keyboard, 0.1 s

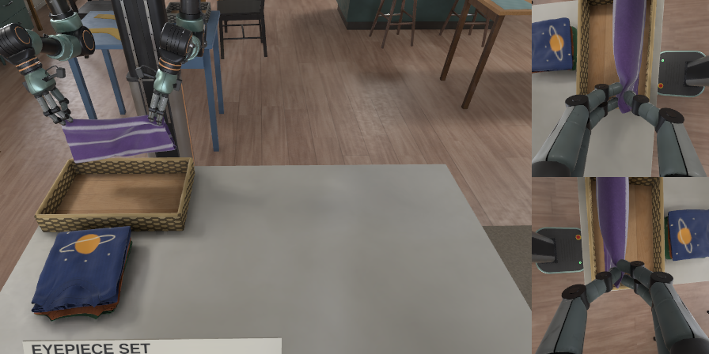R -584 604 950, 36 92 -17, 2 -19 -98, 0, tips 0 -8 145, 12 4 147, -12 8 146. L -319 603 953, -35 92 -19, -2 19 98, 2, tips 0 13 145, 12 -5 147, -12 -7 148. Base. Camera 872, 0 66 75, 100 0 0

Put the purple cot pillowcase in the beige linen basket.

L> x2 B -1 -4 0.0
